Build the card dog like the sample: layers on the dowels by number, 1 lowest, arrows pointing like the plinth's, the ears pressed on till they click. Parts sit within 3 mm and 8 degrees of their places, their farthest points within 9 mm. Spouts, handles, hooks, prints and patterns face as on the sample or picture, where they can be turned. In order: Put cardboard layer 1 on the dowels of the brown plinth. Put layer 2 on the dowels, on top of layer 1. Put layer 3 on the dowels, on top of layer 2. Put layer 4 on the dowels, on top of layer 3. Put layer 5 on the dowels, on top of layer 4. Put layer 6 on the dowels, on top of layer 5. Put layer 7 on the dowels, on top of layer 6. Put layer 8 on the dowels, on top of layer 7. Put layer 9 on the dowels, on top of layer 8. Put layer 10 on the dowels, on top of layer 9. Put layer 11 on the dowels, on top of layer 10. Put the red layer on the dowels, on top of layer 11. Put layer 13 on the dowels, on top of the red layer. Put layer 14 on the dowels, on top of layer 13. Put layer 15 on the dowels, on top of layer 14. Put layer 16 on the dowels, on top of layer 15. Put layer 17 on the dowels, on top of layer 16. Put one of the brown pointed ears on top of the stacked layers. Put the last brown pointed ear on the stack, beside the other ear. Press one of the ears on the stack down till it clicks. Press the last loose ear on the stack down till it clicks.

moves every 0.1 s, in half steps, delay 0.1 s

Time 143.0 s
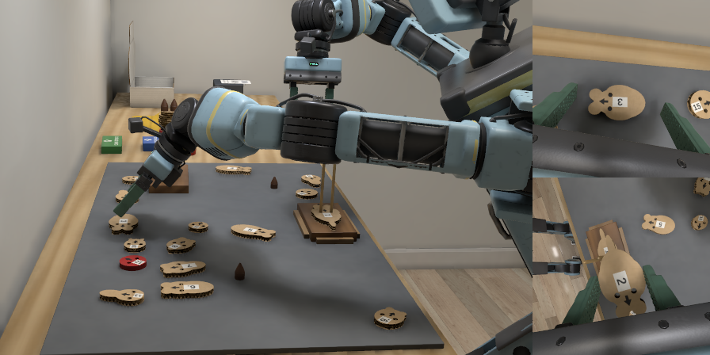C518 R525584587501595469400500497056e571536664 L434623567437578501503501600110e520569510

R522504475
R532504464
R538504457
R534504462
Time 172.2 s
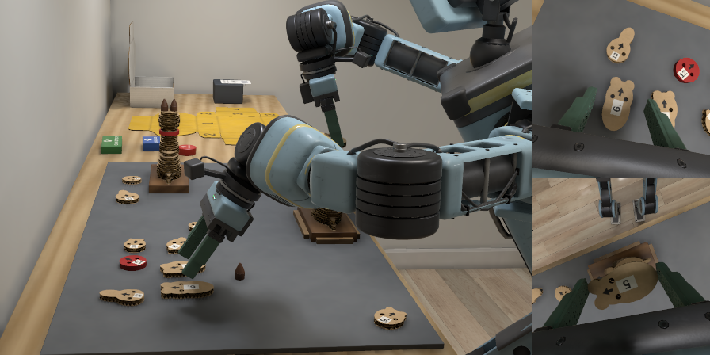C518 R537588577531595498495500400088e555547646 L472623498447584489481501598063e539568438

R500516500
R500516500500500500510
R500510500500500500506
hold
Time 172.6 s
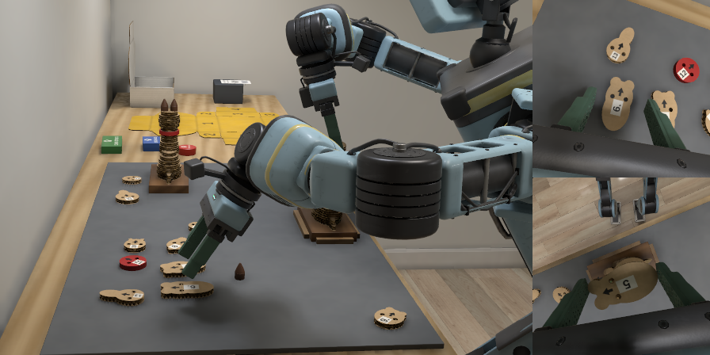C518 R537591577531595498495500400090e555548646 L472623498447584489481501598063e539568438

hold
R500498500
R500484500
R498470501499500496500
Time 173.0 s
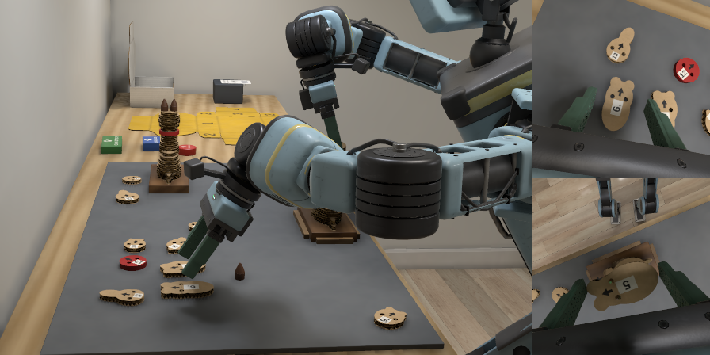C518 R537591577531595498495500400094e555548646 L472623498447584489481501598063e539568438

R495476511499500468500e495494482
R492488519498500445460e489496467
R492496514498500460460e491498474
R497498503498500485460e497502491
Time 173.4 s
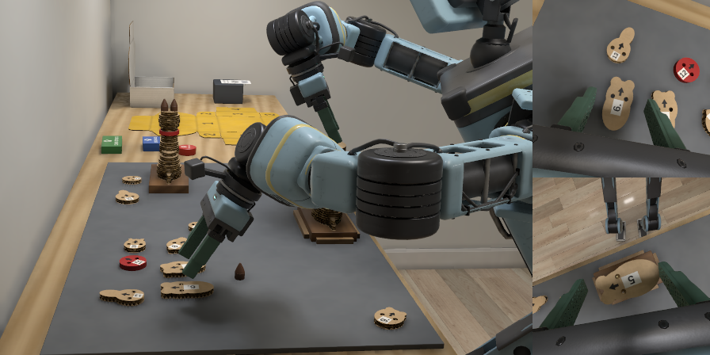C518 R537587579551586497494500400090e554547643 L472623498447584489481501598063e539568438

R502500501501500498460
R502500501502500501463
hold
hold
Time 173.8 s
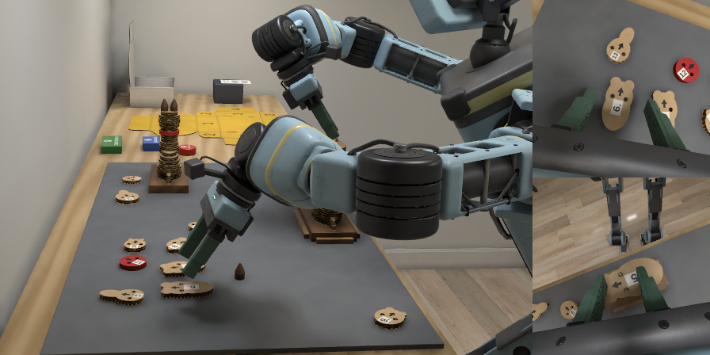C518 R536586580556583497494500400033e553547641 L472623498447584489481501598063e539569438

hold
R500502500
R500510500
R500522500e500498500
R500536500e502494501
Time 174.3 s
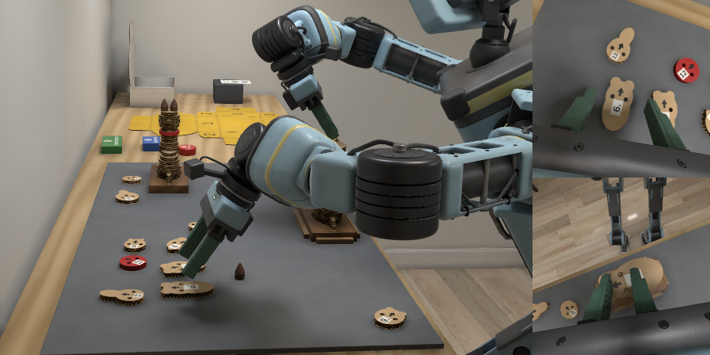C518 R536587580556583497495501400024e553547641 L472623498447584489481501598063e539569438

R500550500e498508501
R500570500e494530507
R500584500e492538506 L498504501
R502586501 L494516500500502500500
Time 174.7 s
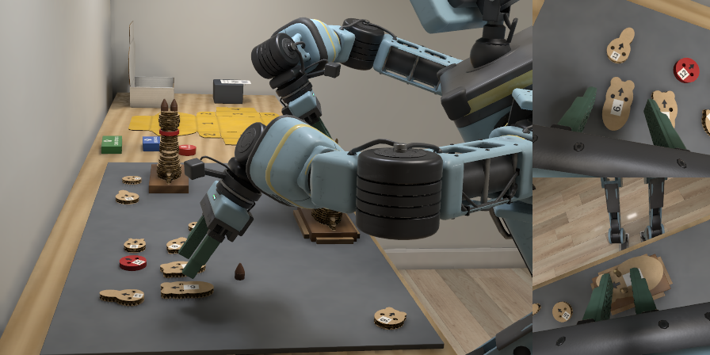C518 R536597580556583497494500400024e553549642 L472623498447584489481501598063e539568438

R502578501 L492528500500506500500
R502566501 L490536497500506500500
R504552501 L488536498
R504538501 L490530499500502500500
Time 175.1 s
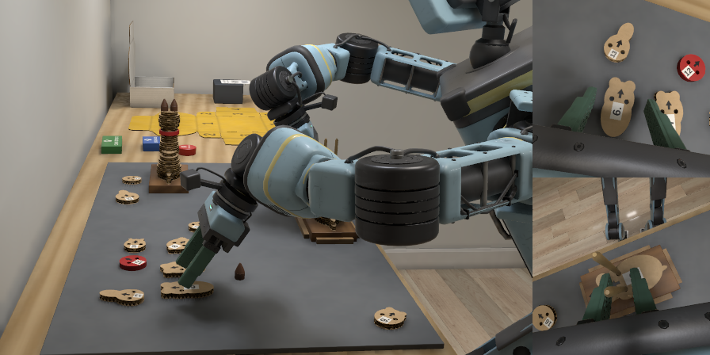C518 R536612580556583497494500400024e551557642 L470628498447584491484501599063e539571438

R502526501 L494520500500502500470
R502516501 L498510499
hold
hold
